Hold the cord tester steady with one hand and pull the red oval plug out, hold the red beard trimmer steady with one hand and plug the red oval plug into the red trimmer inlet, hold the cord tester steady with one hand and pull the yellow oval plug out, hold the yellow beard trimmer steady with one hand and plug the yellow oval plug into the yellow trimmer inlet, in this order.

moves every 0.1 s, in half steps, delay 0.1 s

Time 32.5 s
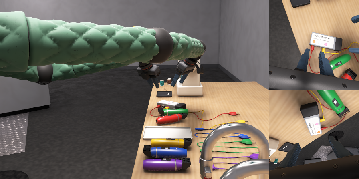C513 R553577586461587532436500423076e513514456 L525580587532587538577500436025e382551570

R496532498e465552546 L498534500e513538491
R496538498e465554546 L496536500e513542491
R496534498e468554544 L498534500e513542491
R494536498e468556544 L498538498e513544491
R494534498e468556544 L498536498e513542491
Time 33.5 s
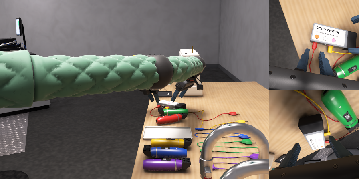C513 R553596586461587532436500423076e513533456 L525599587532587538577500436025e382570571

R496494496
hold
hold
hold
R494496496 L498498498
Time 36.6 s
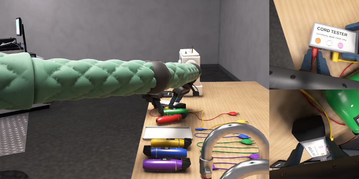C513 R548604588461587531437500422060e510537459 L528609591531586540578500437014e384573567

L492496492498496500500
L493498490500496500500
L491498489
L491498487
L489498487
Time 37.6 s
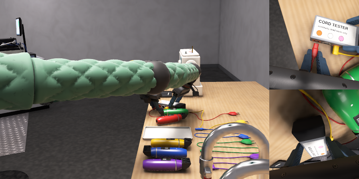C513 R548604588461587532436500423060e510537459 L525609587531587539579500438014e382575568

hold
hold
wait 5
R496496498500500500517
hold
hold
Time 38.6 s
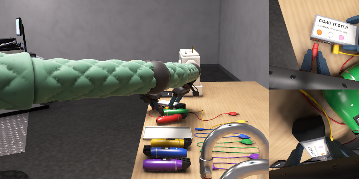C513 R548604589461586532436499423074e510537459 L525609587531587539579500438014e382575568

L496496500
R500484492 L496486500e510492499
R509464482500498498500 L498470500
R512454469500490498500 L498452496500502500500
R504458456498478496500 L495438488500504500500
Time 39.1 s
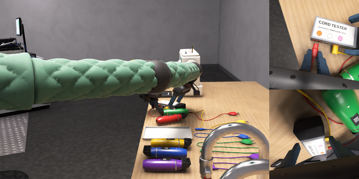C513 R550600586461587531438500422077e513535455 L525605587531587539578500438015e382572569

R501470446498468496479 L490440469500508500500
R495478448498464496500 L483462441498516500500
R493484448498464496500 L478480425496522500500e490510501
R493486448498464498500 L476486421494524500500e488512501
R495488446498464498500 L476488419496524500500e490516499
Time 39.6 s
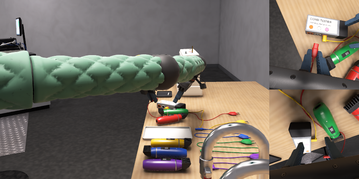C513 R551594572457589517465501407056e518531448 L521595573536587533569499428014e378572572

R495494446498464498500 L479496417496524500500e492520496
R493496446498464500500 L479502417496524500500e490524493
R493500448498464502500 L478510421496522498500e490526493
R493504448498464504500 L476518421496524498500
R493506448498464504500 L478520423496524498500
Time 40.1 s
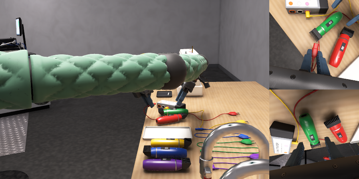C513 R550594558454589501499500400056e521530441 L516596550543587522551496414014e373578572

R495508448500466504500 L480524425496522496500
R497508450500468504500 L482524431498520496500
R494506458498472504500 L483516445498516498500
R496504468498478502500 L486512461498512498500
R495502480500486502500 L491506477
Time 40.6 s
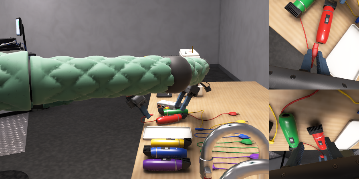C513 R549597545452587486528500404056e524532436 L511602533549587511535493406014e370585570

L495500490500504500500
L498498498
hold
hold
hold
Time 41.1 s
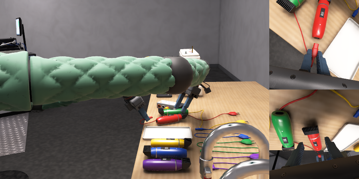C513 R549597543452586484532500405056e524532436 L511603531549587510532493406014e370585570

hold
R496492498
R494492498
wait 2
R496498500
R490512497 L500504500498500502500
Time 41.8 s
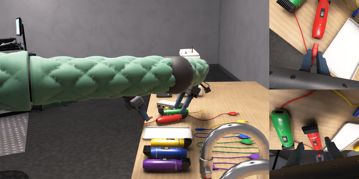C513 R548597543452586484532500405056e524532435 L511603531549587510532493406014e370585570

R482526495 L502510500498500506500
R478536493 L504516498496500508500e517498491
R476536491 L504516498496500508500
R480530491 L506512500498500506500
R482522493 L508508500498502504500
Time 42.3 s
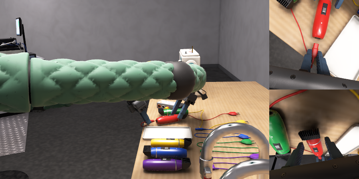C513 R544606541452586484532500405056e525536432 L512608531543590507533492406014e372585568

R488510497 L508502504
R494504500 L506498504500500500500
R496498500 L504496502
hold
hold
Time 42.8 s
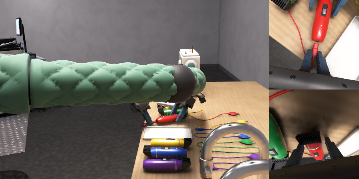C513 R542608541452586484532500405056e525537432 L514608531542590506532491406014e374584568

R496496500500498498460
R496496500500498498460
R498496500500500500460
R498496498500502500460
R496496498500500500490
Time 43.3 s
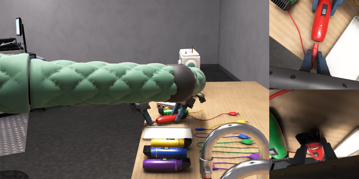C513 R542608541453587484532500405039e525537431 L514608531543590506532491406014e374584568

R498496498500500500490
R498496500498500500490
hold
hold
hold
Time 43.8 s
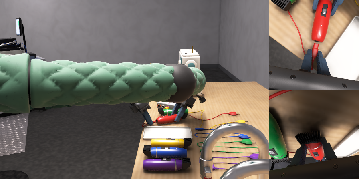C513 R542608541453587483532499405039e525537432 L514608531543590506532491406014e374584568

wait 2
L500496500500500502500
L502496500
L504496500
L504496502
L504496502
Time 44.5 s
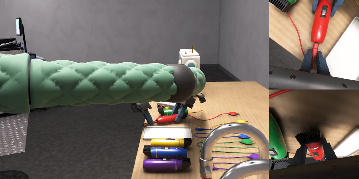C513 R542608541453587483532499405039e525537432 L516608532542591506532492406014e375584567

L504496502
L506496502
L508498504
L506498504
hold
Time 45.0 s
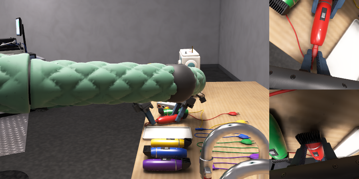C513 R543608541453587484532499405039e525537432 L517608532541591506532492406014e377583567

hold
L508498504
L516498507
L518498507
L518498507
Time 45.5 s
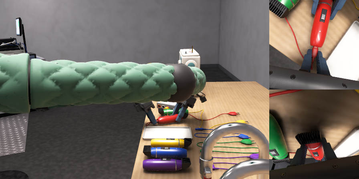C513 R544608541454587484532500405039e525537432 L519608533541591506532492406014e379583566

R486498497 L514498507
L508496504
L500496502
L492496500
L488498497
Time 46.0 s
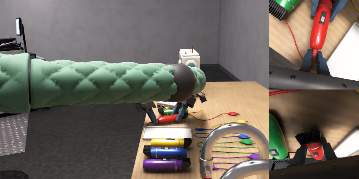C513 R543608541453587484532499405039e525537432 L519608533541591506532492406014e378583566

L488498495
L494498498
L498498500
hold
hold
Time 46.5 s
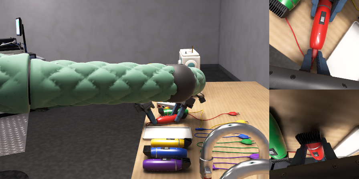C513 R542608541453587483532499405039e525537432 L519608533542591506532492406014e378583566

R498496500500500500516 L498498500500500500512
hold
hold
hold
R498492500 L496492500
R508478502 L486474497
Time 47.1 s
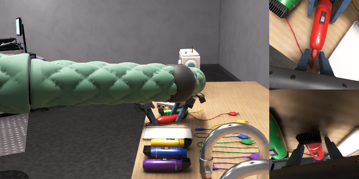C513 R542608541453586483532499405055e525537432 L519608533542591506532492406026e378583566

R518460507e482488535 L480454499502502500500
R525444517500508498500e481480549 L483442509504508502500
R531438528500516498521 L491440524508516506485e513454517
R522458533500524496500 L508456536513522511500e523446513
R516476537500530494500 L521472547515528511500
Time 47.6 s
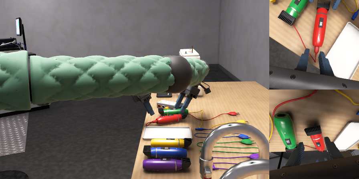C513 R550596547452587489521499402074e523530438 L517595538538592508521499402011e379573571

R514486537500532496500 L527482548515530511500
R510484541502532496500 L527480550515530511500
R508488540502532496500 L525482549515530513500
R510490539500534496500 L525488549515528513500
R510492539500534498500 L527492550515530511500
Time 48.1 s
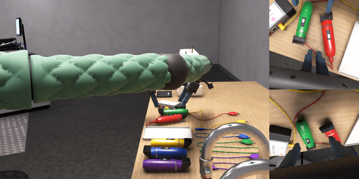C513 R554594558454589504490499401076e521530443 L525592552530595512492515401011e386560571

R510494539502534498500 L525496549513530511500
R510498539502534500500 L525500551513530513500
R512500539502534502500 L527502550513530513500
R510504539502532502500 L525508547513530513500
R508504536502532502500 L525510549513530513500e548472469
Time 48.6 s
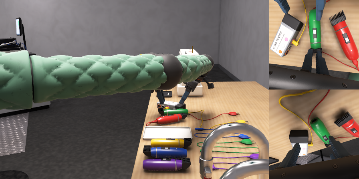C513 R558594570457588519459500409076e517532449 L533594566522596516461523411011e395552568

R508502534502532502500 L525510547511528513500
R508502533502530502500 L524508543511526511500
R505502524502522502500 L516508533510520509500
R501500514502514500500 L509502523506514504500
R498496506 L503498510504508502500
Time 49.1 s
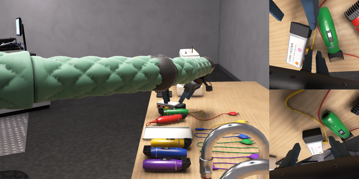C513 R561596578460587530438499421076e515533453 L540597576516597520440526424011e403546562

hold
R494494498500502500500
R494496498 L498496500
hold
R494500498 L498498500
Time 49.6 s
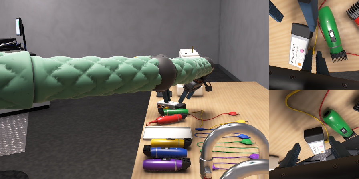C513 R561596579461587531437499422076e514533453 L540597577516597521439526425011e403546562

R488514503 L500512502
R479530509500500498500 L502526504
R475536511 L504534506
R480532507 L504536506
R488516503 L502530504
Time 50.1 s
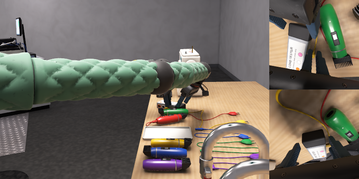C513 R558604581461587531437500422076e513537456 L541605578516597520439526425011e405549559

R492502500 L500522504
L498510502
L498502502
R494496496
hold
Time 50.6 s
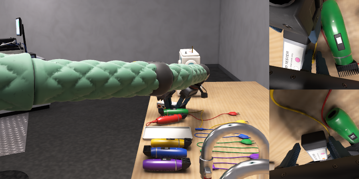C513 R557605582461587531437500422076e512538456 L542608579516597521440526425011e406551558

R494496496500500500460 L498496498498500500489
R494496496500500500460
R496496496500500500460 L496496500
R496494498500500498460 L496496500
R496496498500500498490
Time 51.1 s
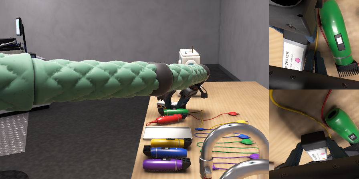C513 R557605582461587531437500422062e512538456 L542609579516597520439525425004e406551558

R496496496500500500490 L496496498500498500500
R494496496500500500490 L494496496500496500500
L492496494500494500500
L492496492500492500500
L492496492500492500500
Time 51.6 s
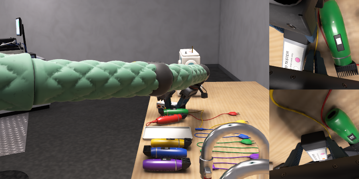C513 R557605581460587530439499421062e512538456 L542608578516597521442526423004e405551558

L492496492500492500500
L491496489
L489496489e515500487
L487496487498500502500
L489496489498502502500
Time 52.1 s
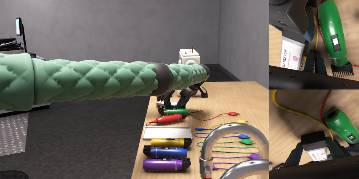C513 R557605581461587531438499422062e512538456 L540608576515596521445526421004e404551560

L488496491500504500500
L490496491500506500500
hold
hold
hold
R496494496500500500515
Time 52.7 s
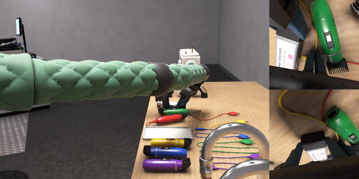C513 R557605582461587531438500422062e512538456 L539609575515597521442526423004e403552561

hold
R494496498 L496496500
hold
hold
R494494496
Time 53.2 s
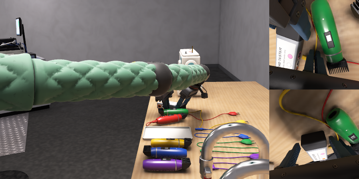C513 R557605582461587531438499422077e512538457 L539609575515597521442526423004e403552561

R498484492 L498488500
R507468486 L498474500
R511460485 L496460498
R511460485 L496450498
R505470488 L496454500
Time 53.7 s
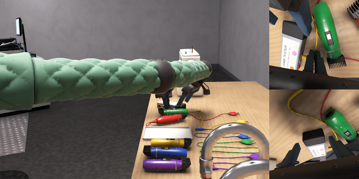C513 R560599579461587531438500422077e514535454 L539601575515597521442526423004e403548562

L498464502
R496496496 L498478502
hold
hold
hold
L496494498
